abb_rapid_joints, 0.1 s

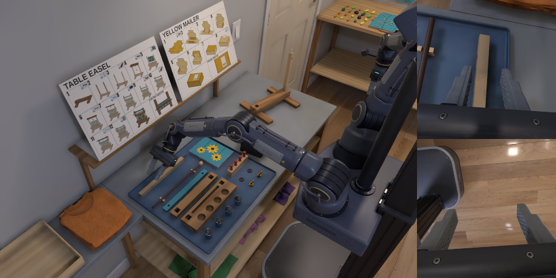R joints 56 -19 -11 119 -13 61 -63, 127 -469 282, 0 0 -100, 0 -100 0, 76. L joints -1 81 -27 36 -40 60 110, 697 391 69, 11 66 -74, 99 -1 14, 36. Torso joints 552. Base. Camera -62 990 1159, 45 -58 -69, -79 -61 0
T_ROB_R: MoveAbsJ [56.0,-19.0,-11.0,119.1,-12.6,61.4,-62.7], vmax, fine, tool0;
T_ROB_R: g_MoveTo 75.9;
T_ROB_L: MoveAbsJ [-1.3,81.2,-27.3,35.5,-40.4,60.5,110.0], vmax, fine, tool0;
T_ROB_L: g_MoveTo 36.0;
Set_torso [552.2];
Set_base [0.0,0.0,0.0];

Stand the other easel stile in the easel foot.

T_ROB_L: MoveAbsJ [0.1,84.7,-27.5,32.8,-40.3,59.8,110.9], vmax, fine, tool0;
Set_base [0.0,0.1,0.0];
